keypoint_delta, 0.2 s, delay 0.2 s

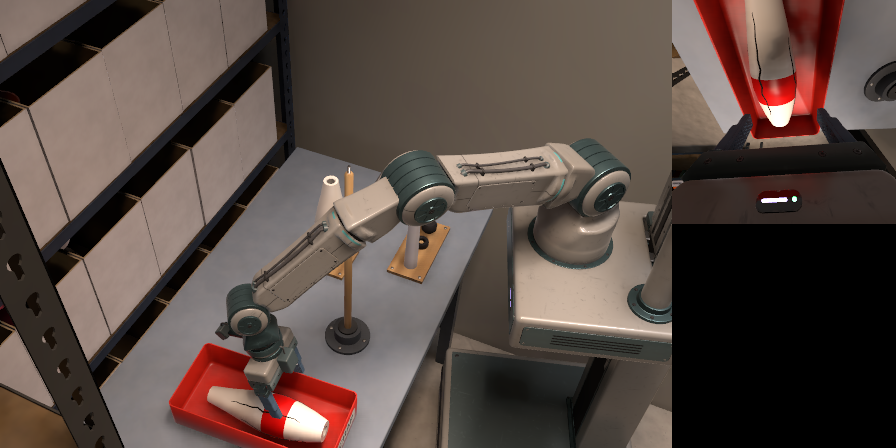R -100 1196 754, 25 96 -9, 36 -1 93, 94. Base. Camera 1325, 0 71 71, 100 1 0

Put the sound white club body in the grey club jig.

R502499500499499499499499499 B409500501
